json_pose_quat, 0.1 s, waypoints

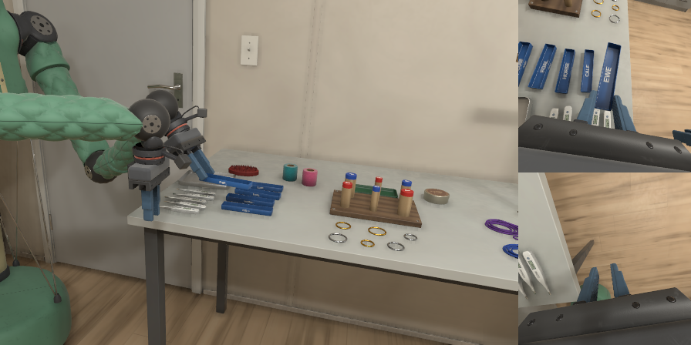R 910 -143 845, 0 0 -100, 26 -96 0, 22. L 930 52 888, 64 4 -76, 6 -100 0, 29. Camera 1442 -790 1215, -38 87 -31, 91 41 6
{"right": {"position": [0.910, -0.143, 0.845], "rotation": [0.001, -0.991, -0.133, -0.003], "gripper": 0.022}, "left": {"position": [0.930, 0.052, 0.888], "rotation": [0.009, -0.939, -0.027, -0.343], "gripper": 0.029}}

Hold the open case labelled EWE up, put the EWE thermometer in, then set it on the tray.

{"right": {"position": [0.906, -0.118, 0.844], "rotation": [0.000, -0.991, -0.132, 0.001]}, "left": {"position": [0.905, 0.074, 0.904], "rotation": [0.002, -0.940, -0.011, -0.340], "gripper": 0.024}}
